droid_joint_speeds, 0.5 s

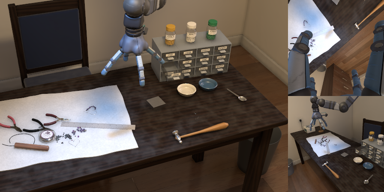R joints -52 36 79 0 -115 -38, 299 379 332, 0 0 -100, 0 100 0, 150, tips 0 -86 147, 112 0 131, 0 86 147, -112 0 131. Torso joints 658. Base. Camera 765 1628 1202, -30 -74 -60, -93 36 2

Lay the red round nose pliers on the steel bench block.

[0.10, -0.14, 0.14, 0.00, 0.00, 0.11, 0.09, 0.000, 0.022, 0.000, 0.000, 0.000, 0.000, 0.000, -0.022, 0.000, 0.000, 0.000, 0.000, 0.000, 0.000, 0.000, 0.000]
